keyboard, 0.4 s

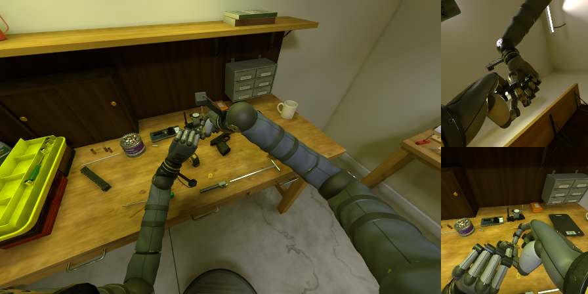R -71 370 422, -58 81 3, 4 0 100, 0, tips 17 36 105, 22 55 107, 7 45 64, -11 43 57, -22 41 51. L -81 343 423, 29 -34 89, -50 74 45, 0, tips 16 -37 106, 19 -51 107, 7 -45 65, -10 -42 58, -22 -41 53. Head 3 46. Camera 615, 0 72 69, 100 0 0

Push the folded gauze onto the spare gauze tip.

R> thumb 1 0 1 middle 0 1 -1 L> thumb 1 -1 0 index 0 1 0 middle 0 0 -1 ring 0 0 -1 little 1 0 -1
